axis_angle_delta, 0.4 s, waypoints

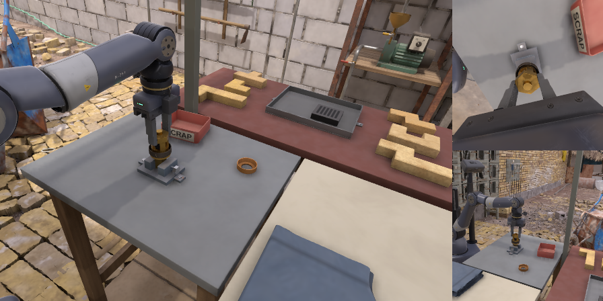R 520 291 114, 0 0 -100, 80 60 0, 42. Base. Camera 390 -309 500, 39 72 -57, 91 -42 8

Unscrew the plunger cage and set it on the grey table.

position: 0.0 -0.1 0.0; rotation: 0.00 0.00 1.00 51.1; gripper: 3.0
base: 0.0 0.0 0.0
